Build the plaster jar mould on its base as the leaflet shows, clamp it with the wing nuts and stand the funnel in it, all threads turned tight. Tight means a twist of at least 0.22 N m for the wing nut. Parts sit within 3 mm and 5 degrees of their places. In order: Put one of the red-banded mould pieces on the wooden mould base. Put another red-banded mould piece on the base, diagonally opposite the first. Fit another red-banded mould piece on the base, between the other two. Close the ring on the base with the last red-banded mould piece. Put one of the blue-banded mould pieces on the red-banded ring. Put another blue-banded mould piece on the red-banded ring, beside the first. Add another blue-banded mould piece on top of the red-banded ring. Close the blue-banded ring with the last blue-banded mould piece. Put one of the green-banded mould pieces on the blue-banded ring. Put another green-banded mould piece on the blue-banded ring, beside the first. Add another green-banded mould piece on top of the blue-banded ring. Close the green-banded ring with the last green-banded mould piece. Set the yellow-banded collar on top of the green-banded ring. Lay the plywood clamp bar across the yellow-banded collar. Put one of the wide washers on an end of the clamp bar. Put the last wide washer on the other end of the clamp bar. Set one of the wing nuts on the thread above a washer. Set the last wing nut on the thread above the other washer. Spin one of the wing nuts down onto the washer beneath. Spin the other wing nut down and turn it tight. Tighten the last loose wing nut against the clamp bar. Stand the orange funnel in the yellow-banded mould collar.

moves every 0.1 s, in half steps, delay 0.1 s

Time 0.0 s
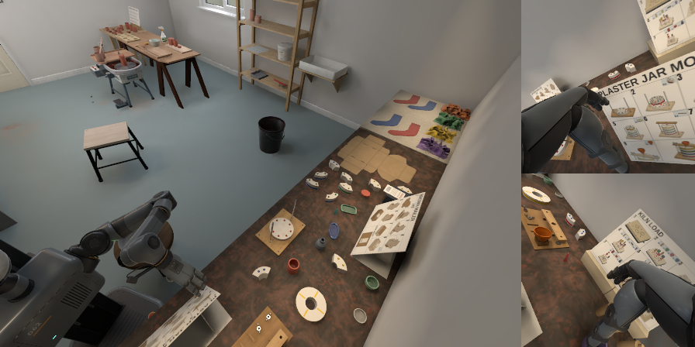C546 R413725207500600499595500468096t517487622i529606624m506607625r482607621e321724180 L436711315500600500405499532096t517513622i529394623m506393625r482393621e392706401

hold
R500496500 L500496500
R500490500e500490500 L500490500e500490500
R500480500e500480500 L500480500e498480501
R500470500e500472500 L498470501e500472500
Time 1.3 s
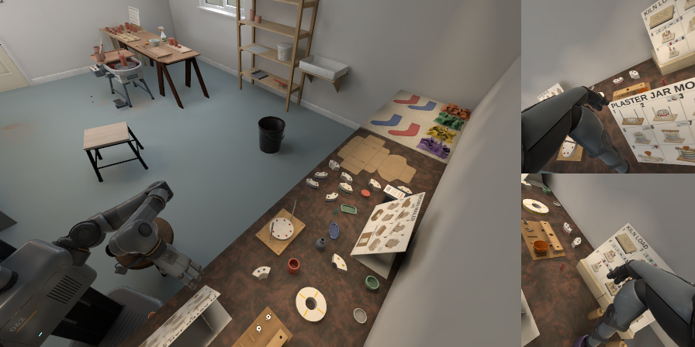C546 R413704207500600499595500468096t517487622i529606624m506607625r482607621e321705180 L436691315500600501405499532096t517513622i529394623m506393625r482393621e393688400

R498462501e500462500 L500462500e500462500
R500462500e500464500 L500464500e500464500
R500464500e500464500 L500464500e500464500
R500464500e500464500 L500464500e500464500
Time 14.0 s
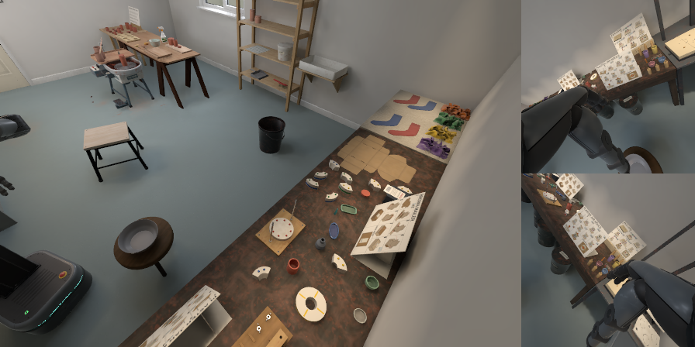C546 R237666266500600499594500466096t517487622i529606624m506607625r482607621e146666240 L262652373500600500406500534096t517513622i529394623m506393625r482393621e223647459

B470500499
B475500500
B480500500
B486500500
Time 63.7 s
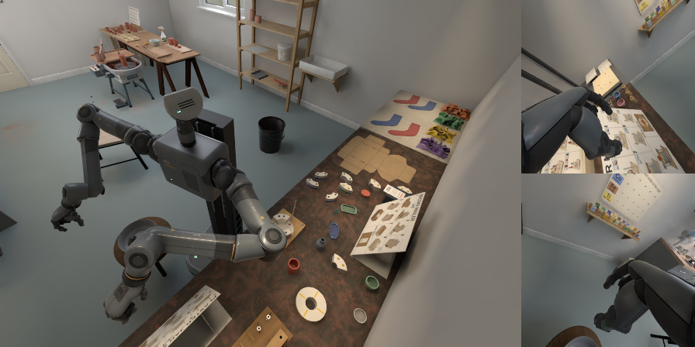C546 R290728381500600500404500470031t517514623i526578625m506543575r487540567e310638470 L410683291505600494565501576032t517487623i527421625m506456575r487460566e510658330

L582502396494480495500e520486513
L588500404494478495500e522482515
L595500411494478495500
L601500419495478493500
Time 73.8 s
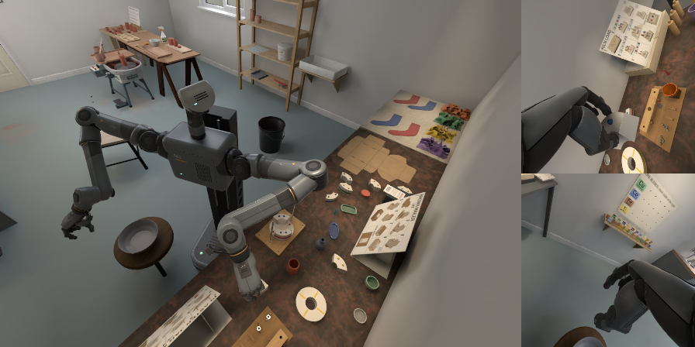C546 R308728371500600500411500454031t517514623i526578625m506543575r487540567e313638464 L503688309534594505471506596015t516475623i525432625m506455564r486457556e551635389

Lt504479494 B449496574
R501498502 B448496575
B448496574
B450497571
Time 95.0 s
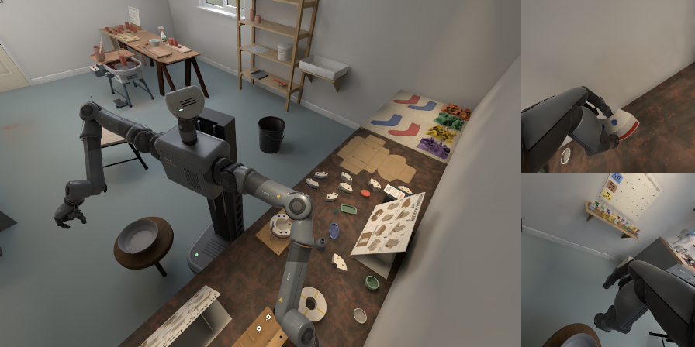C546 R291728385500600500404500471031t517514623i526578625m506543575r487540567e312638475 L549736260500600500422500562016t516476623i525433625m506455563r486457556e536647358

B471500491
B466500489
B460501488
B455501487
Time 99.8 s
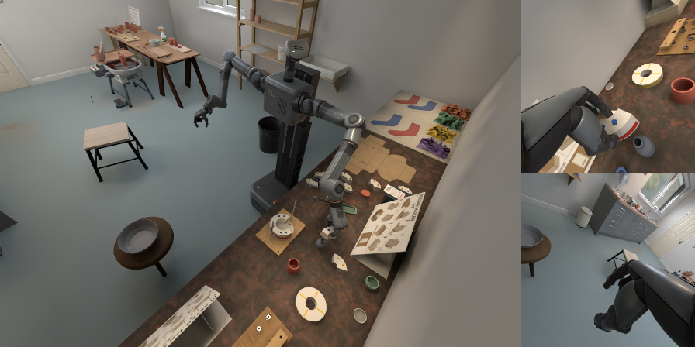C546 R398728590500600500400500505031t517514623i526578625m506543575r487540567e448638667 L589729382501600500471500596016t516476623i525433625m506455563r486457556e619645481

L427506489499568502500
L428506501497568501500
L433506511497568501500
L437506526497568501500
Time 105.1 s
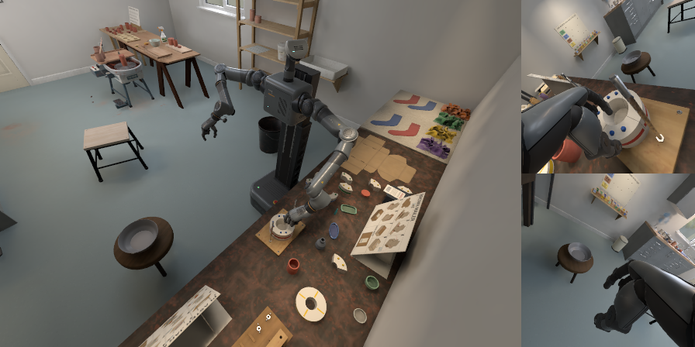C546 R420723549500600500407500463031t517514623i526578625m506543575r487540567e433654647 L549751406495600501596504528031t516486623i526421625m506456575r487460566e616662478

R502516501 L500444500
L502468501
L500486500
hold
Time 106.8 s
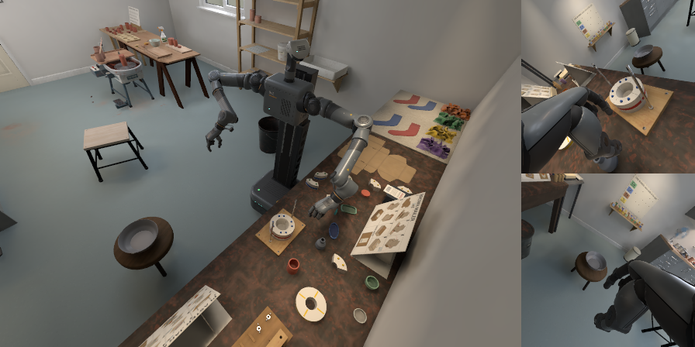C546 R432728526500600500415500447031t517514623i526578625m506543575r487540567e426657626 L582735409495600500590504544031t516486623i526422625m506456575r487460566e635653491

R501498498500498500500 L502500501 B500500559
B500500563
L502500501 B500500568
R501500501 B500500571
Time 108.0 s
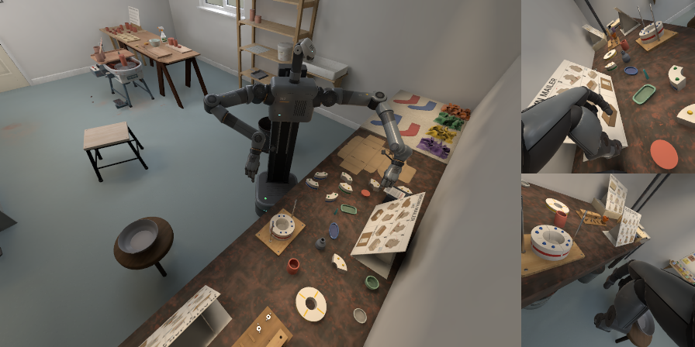C546 R500728464500600500468500405031t517514623i526578625m506543575r487540567e432657542 L691735467496600497543504590031t516486623i526422625m506456575r487460566e681653562

R500500500 B500500585
B500500585
B500500583
B500500581
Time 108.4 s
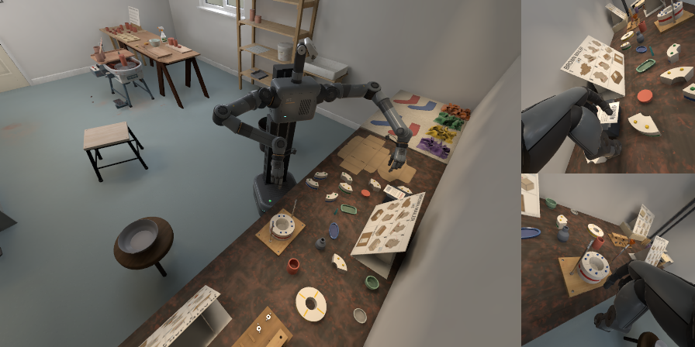C546 R535728455500600500493500400031t517514623i526578625m506543575r487540567e450657512 L719735506497600497518504598031t516486623i526422625m506456575r487460566e684653595

B500500579
B500500577
B500500574
B500500570
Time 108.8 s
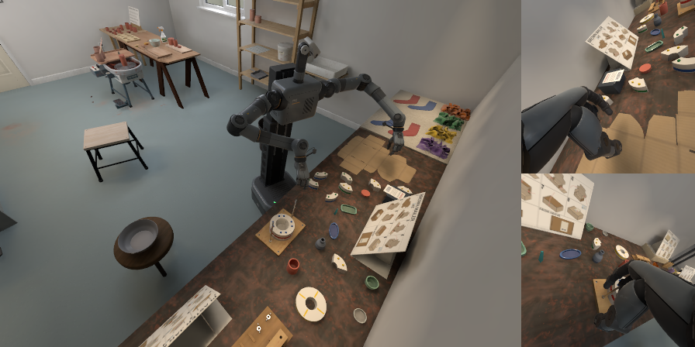C546 R568728454500600500517500401031t517514623i526578625m506543575r487540567e472657489 L735735548498600496494504600031t516486623i526422625m506456575r487460566e680653627

B500500566
L498500500 B500500562
B500500557
R498500499 B500500552
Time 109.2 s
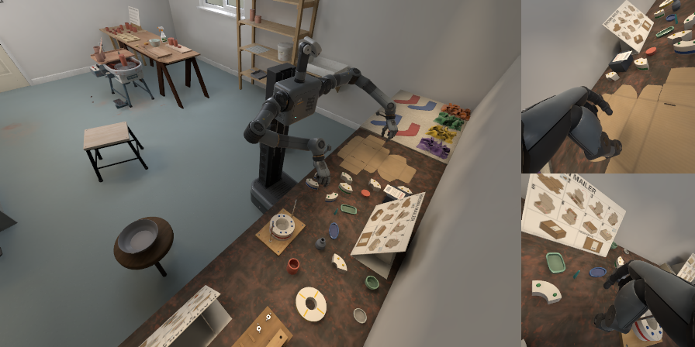C546 R595728460500600500536500407031t517514623i526578625m506543575r487540567e495657475 L740735584499600495475504597031t516486623i526422625m506456575r487460566e670653652

B500500547
B500500542
R498500499 L501500498 B500500537
B500500531
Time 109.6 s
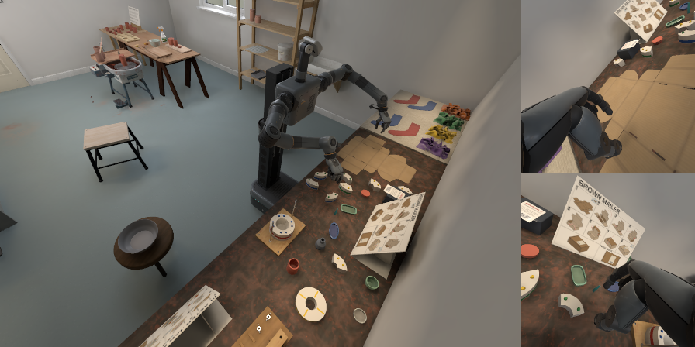C546 R613728467500600500549500413031t517514623i526578625m506543575r487540567e513657468 L739735611499600495461504592031t516486623i526422625m506456575r487460566e660653668

L499498497 B500500525
R498500499 B500500518
B500500512
R498500499 L499500497 B500500507
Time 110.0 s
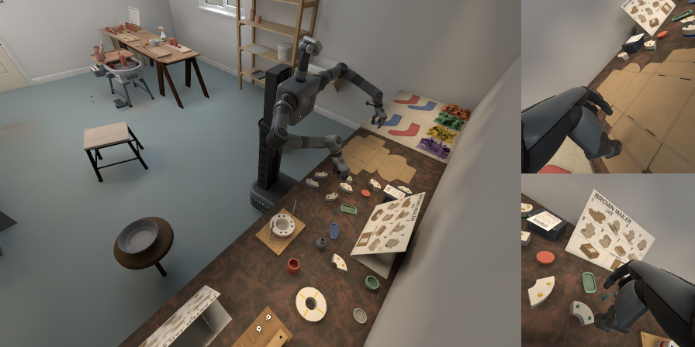C546 R622728472500600500555500416031t517514623i526578625m506543575r487540567e523657465 L738735623500600495455504589031t516486623i526422625m506456575r487460566e654653677

hold
hold
hold
E495500
E480500
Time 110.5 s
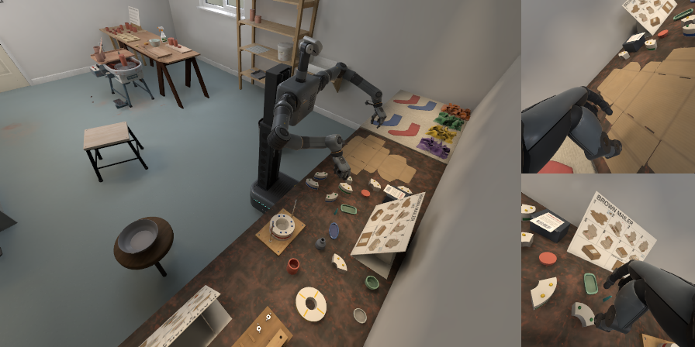C546 R623728472500600500556500417031t517514623i526578625m506543575r487540567e525657464 L738735625500600495454504589031t516486623i526422625m506456575r487460566e653653678

E456500
E429501
E402501
E379501
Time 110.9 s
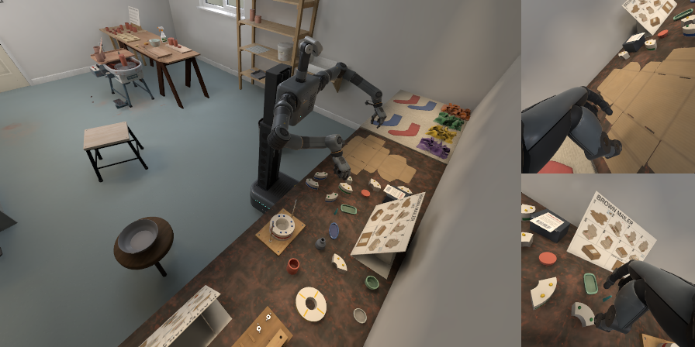C546 R623728472500600500556500417031t517514623i526578625m506543575r487540567e525657464 L738735625500600495454504589031t516486623i526422625m506456575r487460566e653653678

E359501
E343501
E333501
E329501
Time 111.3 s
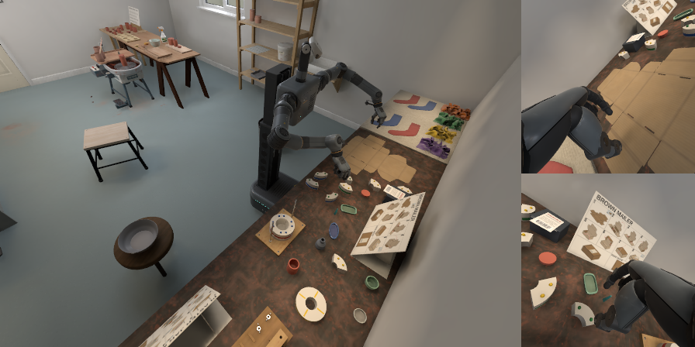C546 R623728472500600500556500417031t517514623i526578625m506543575r487540567e524657464 L738735625500600495454504589031t516486623i526422625m506456575r487460566e653653678

E330501
E337501
E349501
E367501
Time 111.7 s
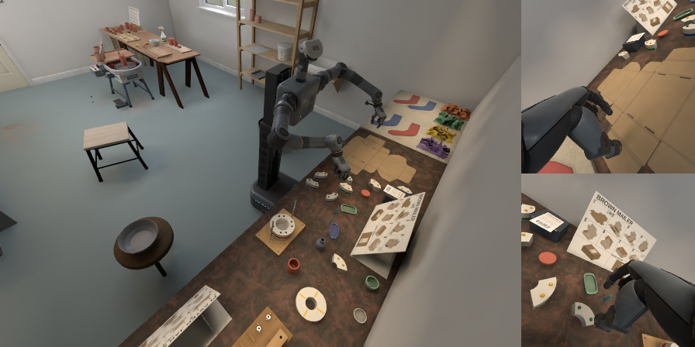C546 R623728472500600500556500417031t517514623i526578625m506543575r487540567e524657464 L738735625500600495454504589031t516486623i526422625m506456575r487460566e653653678

L499500502 E389501
E415501
E444501
hold
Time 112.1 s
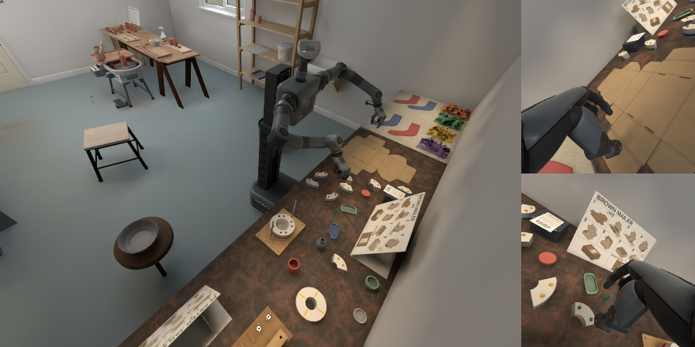C546 R623728472500600500556500417031t517514623i526578625m506543575r487540567e524657464 L737735625500600495454504589031t516486623i526422625m506456575r487460566e653653678

hold
hold
L500498498
hold
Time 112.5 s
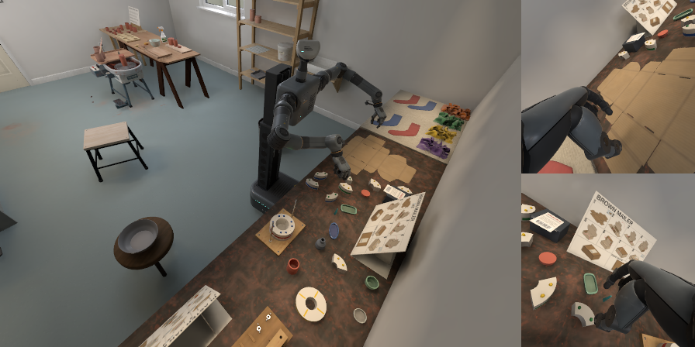C546 R623728472500600500556500417031t517514623i526578625m506543575r487540567e524657464 L737735625500600495454504589031t516486623i526422625m506456575r487460566e653653678

L500500500
hold
Ri500501500
R500500498498502502500
R498510494496506504500
R498530488494512508500
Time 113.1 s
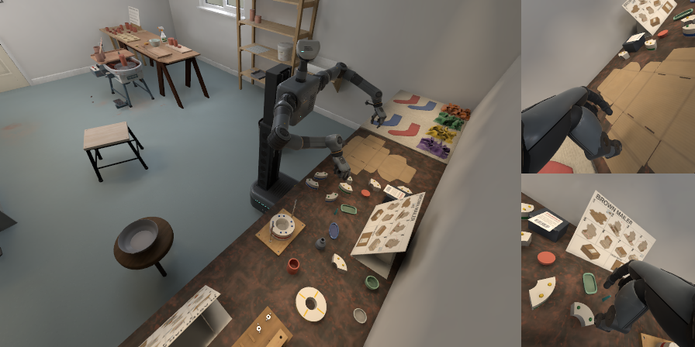C546 R623728472499600499554499416031t517514623i526579625m506543575r487540567e525657464 L738735625500600495454504589031t516486623i526422625m506456575r487460566e653653678

R499552482489520516500
R501574478483530523500
R503582478481536527500
R503582482483534527500e587558515
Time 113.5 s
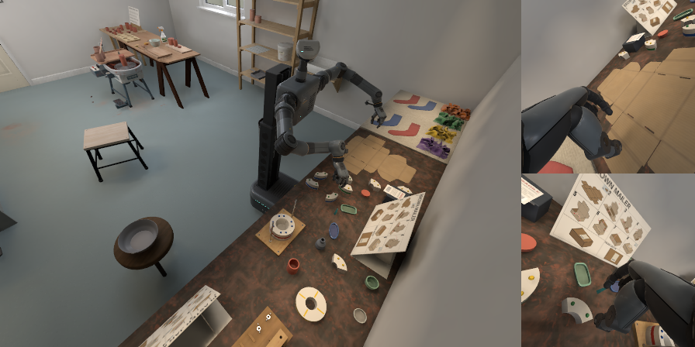C546 R622741467485598491539498408031t517514623i526579625m506543575r487540567e535666464 L737735625500600495454504589031t516486623i526422625m506456575r487460566e653653678

R500570488487526524500
R500554494491516514500
R498542498496508506500
R498534498
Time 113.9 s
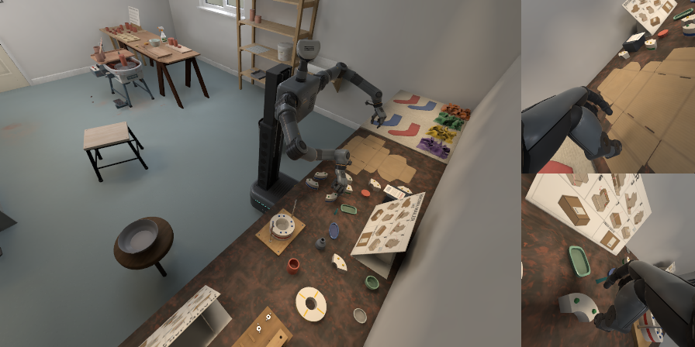C546 R622755465469594487523494403031t517514623i526579625m506543575r487540567e550677468 L738735625500600495454504589031t516486623i526422625m506456575r487460566e653653678

R500524498
R500512500
hold
hold
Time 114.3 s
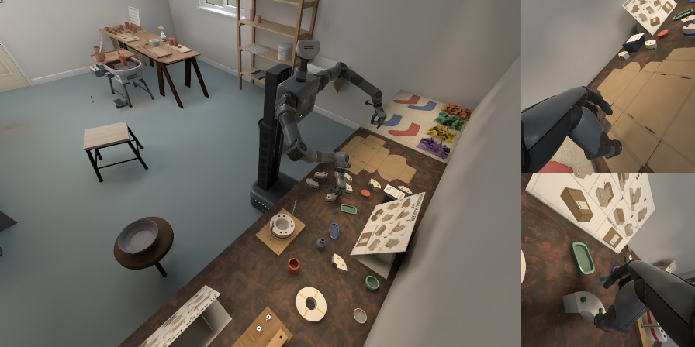C546 R622760465469594487522494403031t517514623i526579625m506543575r487540567e551680469 L738735625500600495454504589031t516486623i526422625m506456575r487460566e653653678

R500510502500498500500
R500522504
R502534504
R502540502500498500500
R500536500e510512506
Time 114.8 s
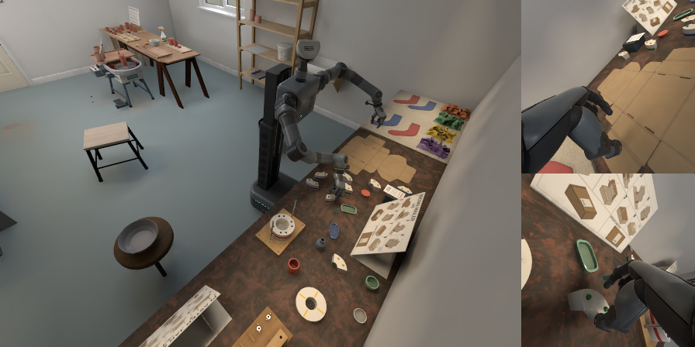C546 R622763465468594487523494403031t517514623i526579625m506543575r487540567e552682470 L738735625500600495454504589031t516486623i526422625m506456575r487460566e653653678

R500528500
R500514500
hold
hold
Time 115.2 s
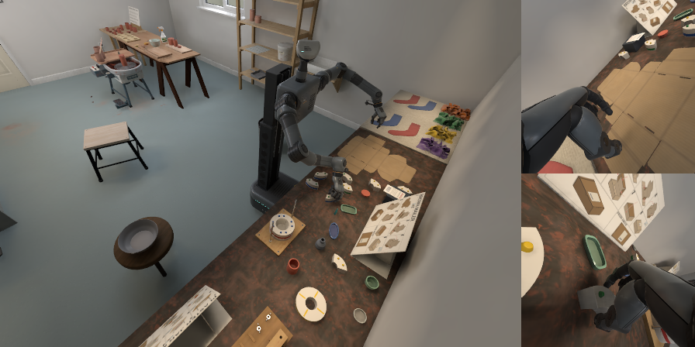C546 R622770466468594486524494403031t517514623i526579625m506543575r487540567e553684471 L738735625500600495454504589031t516486623i526422625m506456575r487460566e653653678

Rt500503501i500497500
Rt500509501i499491500
Rt500512500i499487500
Rt500511500i499488500
Rt500504500
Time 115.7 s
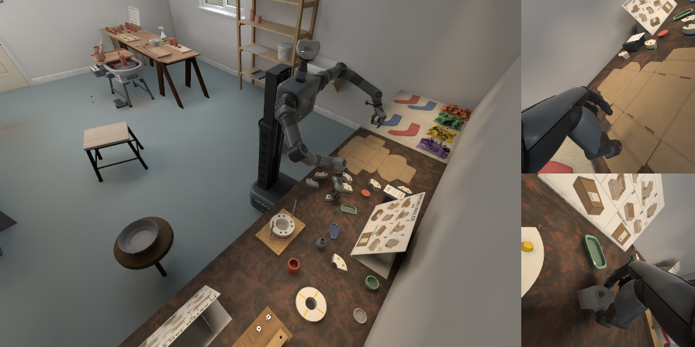C546 R622770466469594486524494403019t517521624i526571625m506543575r487540567e553684471 L738735625500600495454504589031t516486623i526422625m506456575r487460566e653653678

Rt500503499i499493498
Rt502514496i499484494m500500498r500500498
Rt502523493i498477491m500500497r500500497
Rt503524493m500500497r500500497
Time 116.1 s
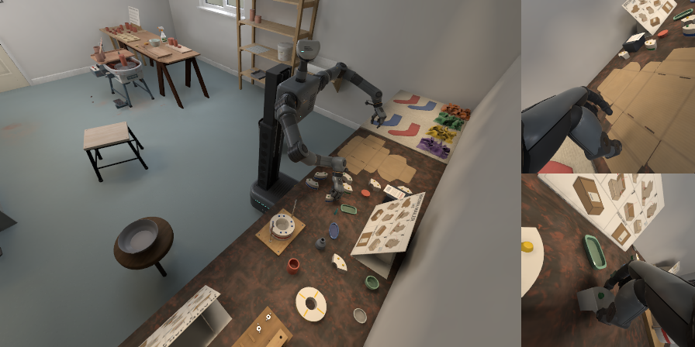C546 R622770466469594486524494403016t516523624i525567625m506543575r487540567e553684471 L738735625500600495454504589031t516486623i526422625m506456575r487460566e653653678

Rt504526491i498476490m500500497r500500497
Rt505526492i498475490m500500497r500500497
Rm500500497r500500497
Rt506525492m500500497r500500497
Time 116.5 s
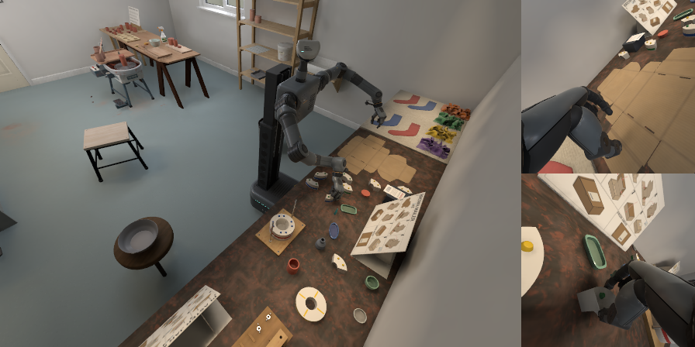C546 R622770466469594486524494403013t514525623i525566625m506543570r487540562e553684471 L738735625500600495454504589031t516486623i526422625m506456575r487460566e653653678

R500496500t506523493i498477491m500500497r500500497
R500486500t506521494i498479492m500500497
R500470498m500500497r500501498
R496446494500502500500t505520495i498480493m500501498
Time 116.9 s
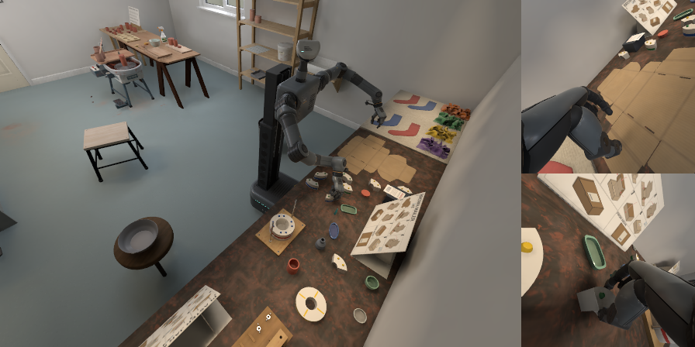C546 R622769466469594486524494403014t515524623i525566625m506544566r487540558e553684471 L738735625500600495454504589031t516486623i526422625m506456575r487460566e653653678

R491426486500504500500r500501499
R476422455500506500500m500501499r500501499e465450477
R459428424500510500500e449442476
R446444400500512500500e441448482
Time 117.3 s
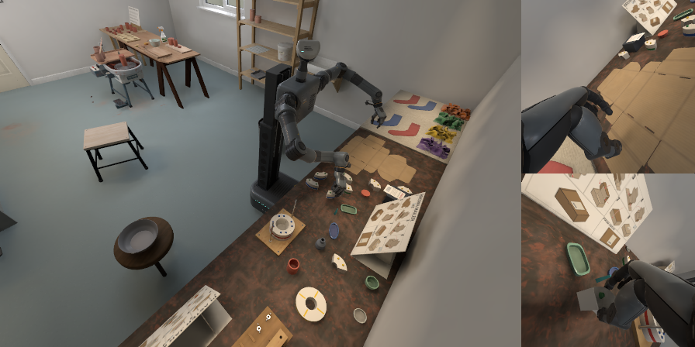C546 R619755461469594487522494403015t516524623i525566625m506545564r487541557e547676467 L738735625500600495454504589031t516486623i526422625m506456575r487460566e653653678

R438462389500514500500e440454488
R432472387498516500500t504521494r500501500e446456492
R428474389498516500500
R420476395498516500500
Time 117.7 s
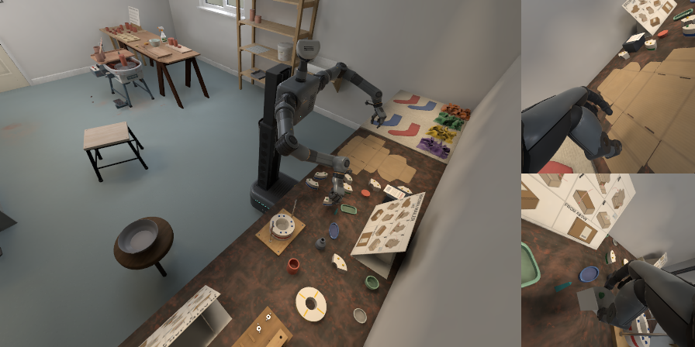C546 R606746437467594490511493401015t516524623i525566625m506545564r487542556e535665464 L738735625500600495454504589031t516486623i526422625m506456575r487460566e653653678

R410478402498516500500t504522494i498478492
R401478412496518500500
R395476420496518500500
R387478429498516500500e443454514
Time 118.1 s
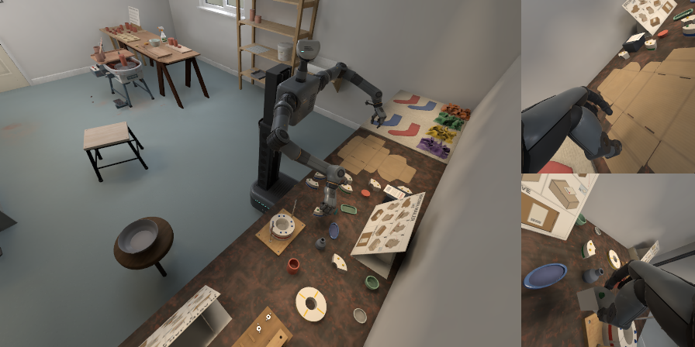C546 R587741415466594493498492400015t516524623i525566625m506545564r486543557e523659465 L738735625500600495454504589031t516486623i526422625m506456575r487460566e653653678

R382478439498514500500
R380478449498514500500
R378482457498512500500
R385490461498508500500
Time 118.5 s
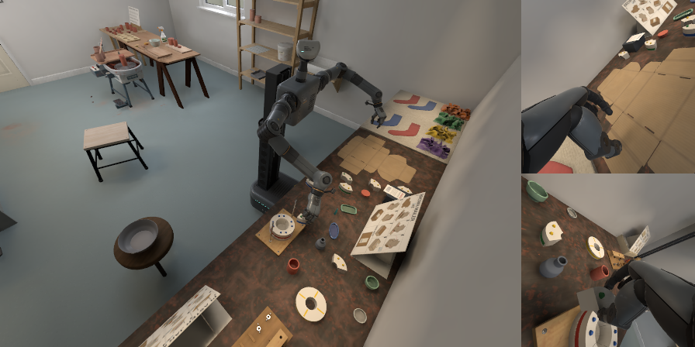C546 R561736401465594495487490401015t516524623i525566625m506545564r486543557e511649469 L738735625500600495454504589031t516486623i526422625m506456575r487460566e653653678

R399500466498506500500t505522494
R427516475
R453532484
R476536491
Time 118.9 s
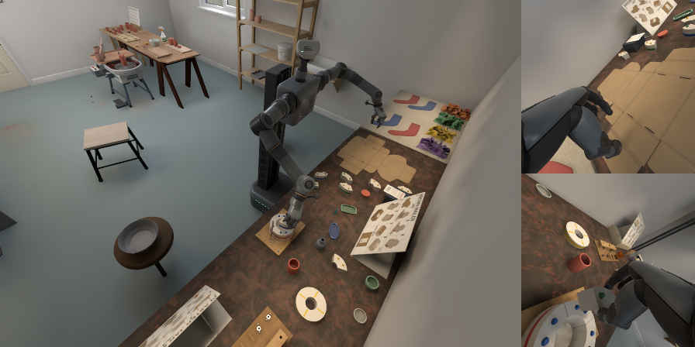C546 R539737394465594496482490402015t516524623i525566625m506545564r486543557e503644473 L737735625500600495454504589031t516486623i526422625m506456575r487460566e653653678

R492532498
R500518500 L500500502
hold
R500498502 L500500500
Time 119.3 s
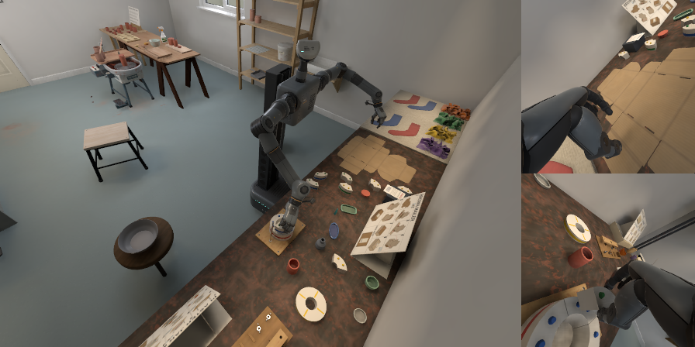C546 R536743393465594496483490402015t516524623i525566625m506545564r486543557e504647472 L738735625500600495454504589031t516486623i526422625m506456575r487460566e653653678

hold
hold
R502502504502496502500
R504504508504492502500
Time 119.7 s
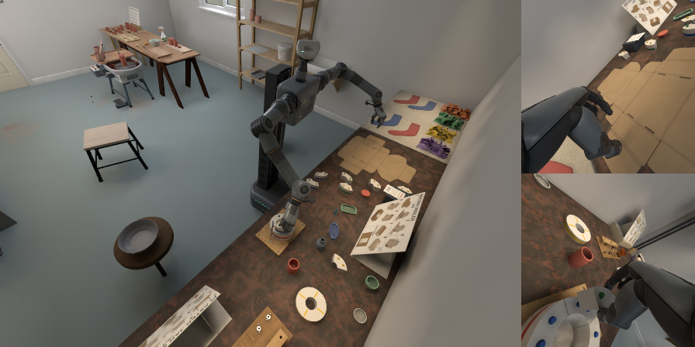C546 R536743393465594496483490402015t516524623i525566625m506545564r486543557e504647472 L738735625500600495454504589031t516486623i526422625m506456575r487460566e653653678

R502510508
R500518504500498502500
R500520502
R500518500t506522494
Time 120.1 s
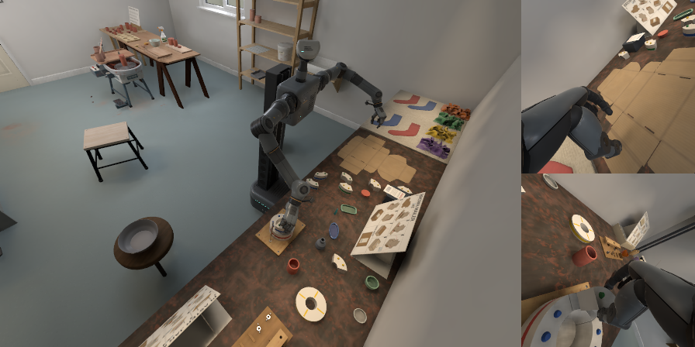C546 R536746395464593496486491401015t516524623i525566625m506545564r486543557e504648472 L738735625500600495454504589031t516486623i526422625m506456575r487460566e653653678

R500514500
R500512500
R500508500
R500506500
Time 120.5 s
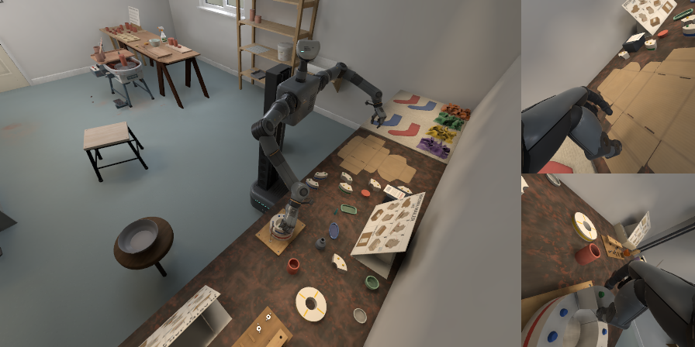C546 R536750395463593496487491401015t518524623i525566625m506545564r486543557e505650471 L738735624500600495454504589031t516486623i526422625m506456575r487460566e653653678

hold
Rt503523493
hold
hold
